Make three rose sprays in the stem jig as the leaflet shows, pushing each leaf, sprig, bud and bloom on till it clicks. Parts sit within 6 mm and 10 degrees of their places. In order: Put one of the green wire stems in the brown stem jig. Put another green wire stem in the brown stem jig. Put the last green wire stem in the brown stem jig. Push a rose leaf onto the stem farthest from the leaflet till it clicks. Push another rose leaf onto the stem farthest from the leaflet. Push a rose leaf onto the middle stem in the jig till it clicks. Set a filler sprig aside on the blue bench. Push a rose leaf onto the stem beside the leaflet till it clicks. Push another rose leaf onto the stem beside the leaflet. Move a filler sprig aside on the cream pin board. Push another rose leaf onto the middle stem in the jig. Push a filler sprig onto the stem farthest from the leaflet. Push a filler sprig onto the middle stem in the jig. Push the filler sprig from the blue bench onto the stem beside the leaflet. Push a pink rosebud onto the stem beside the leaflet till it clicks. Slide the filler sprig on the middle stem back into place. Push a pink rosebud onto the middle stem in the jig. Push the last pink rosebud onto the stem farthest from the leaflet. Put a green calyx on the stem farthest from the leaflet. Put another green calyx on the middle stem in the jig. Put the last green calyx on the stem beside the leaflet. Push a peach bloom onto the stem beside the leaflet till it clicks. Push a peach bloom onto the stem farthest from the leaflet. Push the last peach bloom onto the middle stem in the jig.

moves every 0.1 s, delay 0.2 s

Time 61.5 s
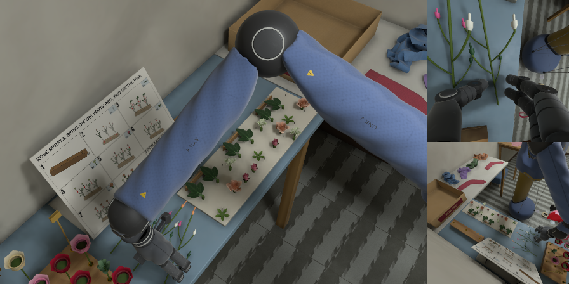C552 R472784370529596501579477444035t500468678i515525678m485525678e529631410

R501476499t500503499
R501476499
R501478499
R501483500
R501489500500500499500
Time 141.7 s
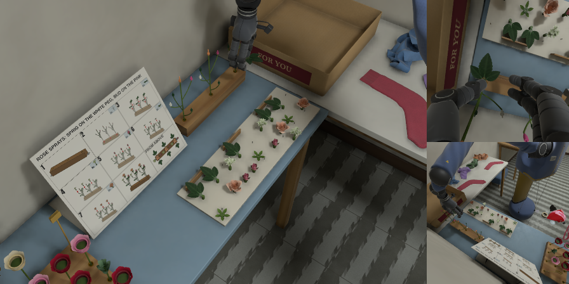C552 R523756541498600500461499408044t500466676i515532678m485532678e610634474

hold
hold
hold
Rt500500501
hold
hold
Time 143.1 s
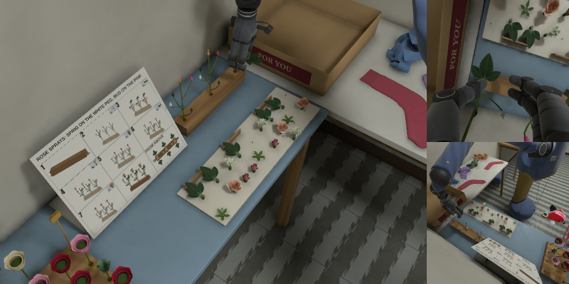C552 R523757541498600500461499408043t500467676i515532678m485532678e610634474

R502500499
Rt500498500
hold
R500500497
Rt500498501
R499500499
R500500501
R501500501
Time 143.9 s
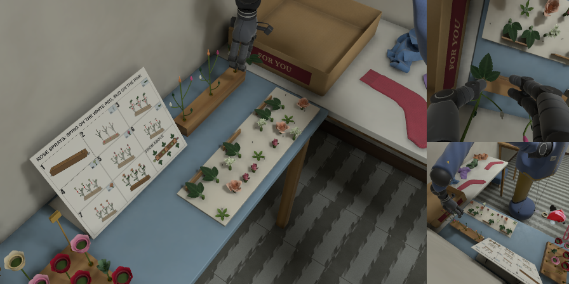C552 R523757540498600500461499408044t500465676i515532678m485532678e610634474

R502500500
R502498498
R501496498
R501494498
R501492499
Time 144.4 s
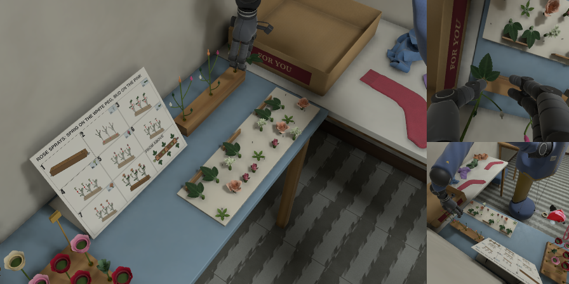C552 R523757541498600500461499408045t500465677i515532678m485532678e610634474

R501491499t500501499
R501493499
hold
hold
hold
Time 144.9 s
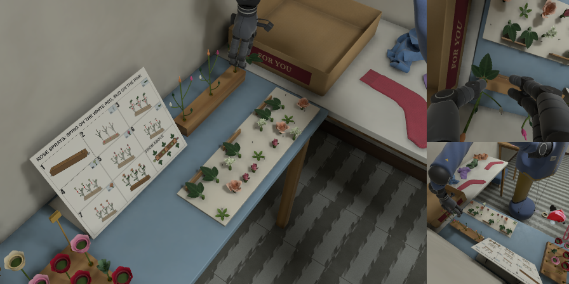C552 R523754540498600500461499408044t500466676i515532678m485532678e610633473

hold
R503494498t500503500i500497500m500496500
R506490496t500511500i500489500m500489500
R513483492500499500500i500489500m500489500
R520480488500498500500t500511500i500489500m500489500
R528483483499494500500t500501500i500499500m500499500
R533492478498490499500t500503499i500498499m500497499
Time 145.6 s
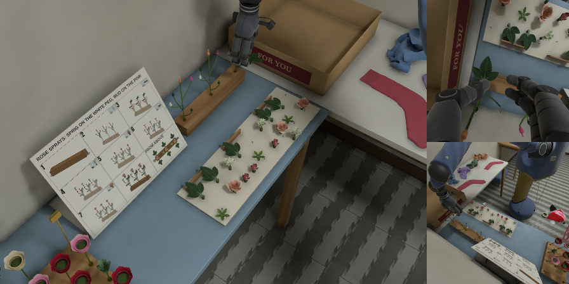C552 R526750539498600500462499407025t500475676i515523678m485523678e616627472

R535504477498487498500t500504500i500496500m500496500
R534514477498486498500t500504500i500496500m500496500
R532522478498486498500t500503501i500497501m500497501
R531527480499486498500t500501500i500499500m500499500
R528531481499486498500t500503499i500498499m500497499
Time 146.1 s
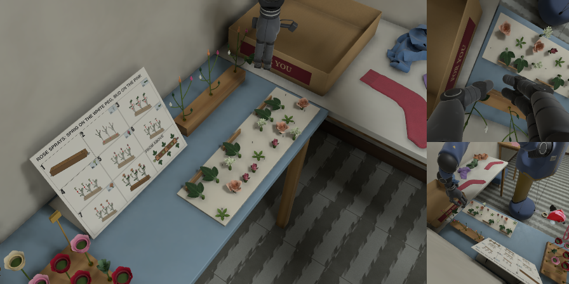C552 R543751528500600498481498402014t500481676i515518678m485517678e630620470

R527532481499486498500t500501500i500499500m500499500
R525534482499486498500t500503499i500497499m500497499
R523532484499487499500
R517525488499489499500t500500501i500500501m500499500
R511516492499493499500i500501501m500502501
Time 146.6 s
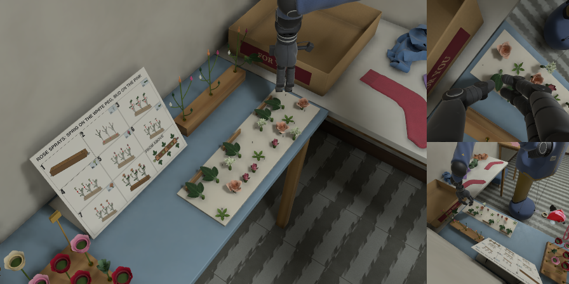C552 R557769519504600497507497400009t500483676i515515677m485515677e634620471

R506507495m500502501
R502501498500499500500t500499500
hold
hold
hold
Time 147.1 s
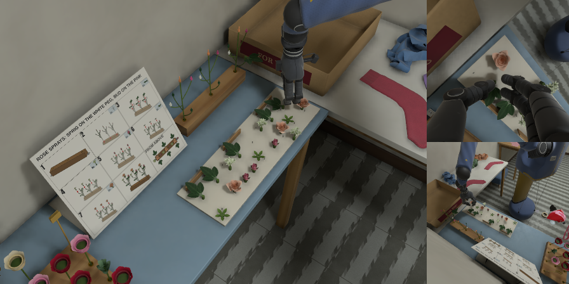C552 R561775516506600497516496401011t500482676i515516678m485516678e634621471

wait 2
R501505500501501500500
R502512501501502500500
R502518502501503501500
R501519502
R501516501500501501500
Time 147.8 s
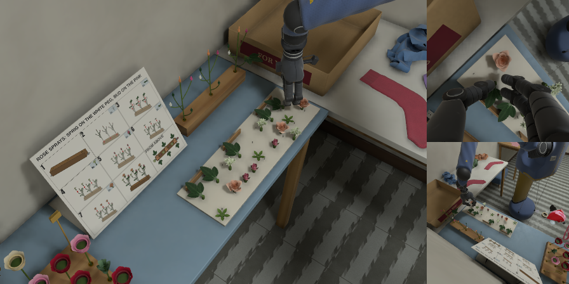C552 R562780517505600497513497401011t500482676i515516678m485516678e634624473

R501512500
R501507499
R501504499
R500502499
hold
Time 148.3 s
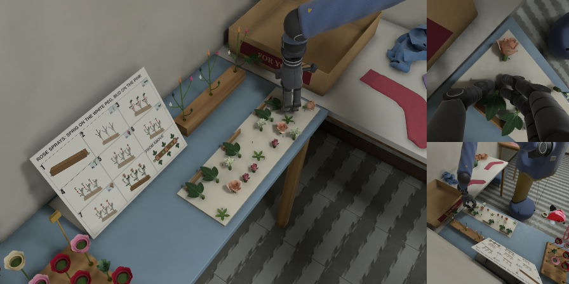C552 R562787518504600497513497401011t500482676i515516678m485516678e633628475

hold
hold
Rt500499501
hold
hold
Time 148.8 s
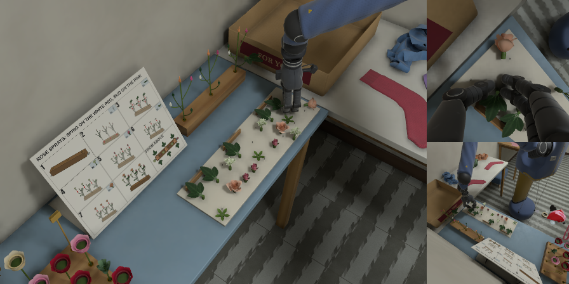C552 R562787518504600498512497401010t500483676i515516678m485516678e632628475

R499499498t500503501i500495500m500495500
R497499498t500504501e496509504
R496499497t500505500i500495500m500495500
Rt500506500i500495500m500500499
R498500498t500502499i500499499m500498499
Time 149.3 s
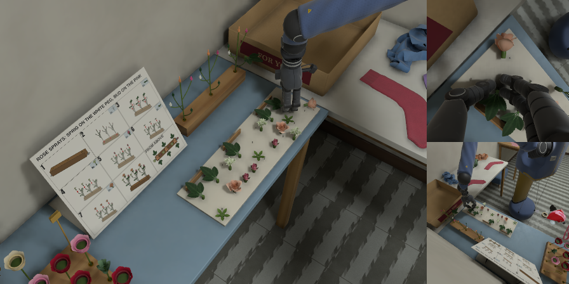C552 R561787518504600498512497401004t500486677i515512678m485513679e633629475

Rt500503498i500498499m500497499
Rt500503498m500496499
Rm500496499
hold
R501498499
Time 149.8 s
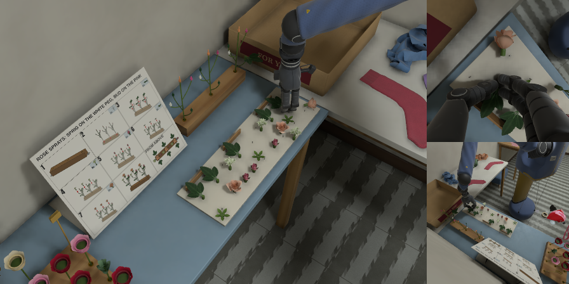C552 R560787517504600497513497401000t500489676i515509677m485512678e632629475

R501497499t500501500
R500495499
R500491499
R500487499
R500481499
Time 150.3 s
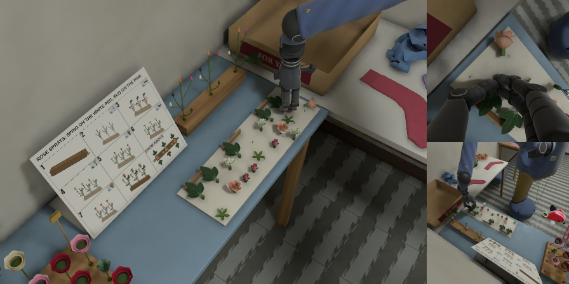C552 R560785517504600497513497401000t500489676i515509677m485512678e633628475

R500477499
R501479500
R501484499
R500491499
hold
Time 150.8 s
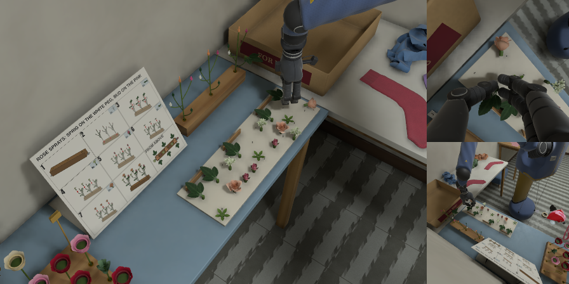C552 R561776517504600498513497401000t500489676i515509677m485511678e635623472

hold
hold
hold
R500489500500502500500
R499478501500504500500
R495464504500507501500
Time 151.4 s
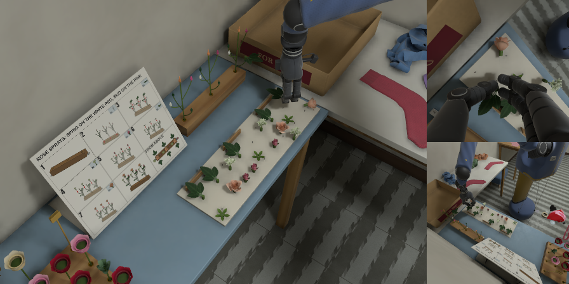C552 R560776517505600497512497401000t500489676i515509677m485511678e635622472

R491455506500509501500
R487450511501510501500
R483451514500510501500
R478453517500511502500t500502499i500499500m500497499
R475454520500511502500
